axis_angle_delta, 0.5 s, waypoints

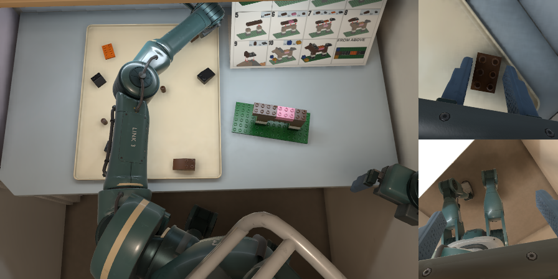R 316 -169 376, 0 0 -100, 0 -100 0, 110. L 651 424 43, 18 42 -89, 92 -38 1, 39. Base. Camera 112 84 1028, 24 12 -96, 45 -89 0

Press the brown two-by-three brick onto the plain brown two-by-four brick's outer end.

right position: 0.0 0.0 0.1
left position: 0.0 0.0 -1.7; rotation: 0.00 -0.11 -0.99 0.6
base: 0.0 0.0 0.0
